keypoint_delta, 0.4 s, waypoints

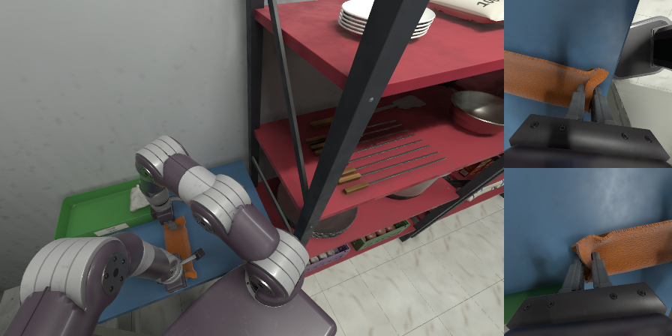R -310 785 384, 5 99 -12, 36 -13 -92, 19. L -236 785 195, -4 99 13, 36 13 -92, 17. Base. Camera 1623, 0 76 65, 100 0 0

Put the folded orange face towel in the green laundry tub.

R500505498505498490497501511 L498504501497499508504502490 B500500500
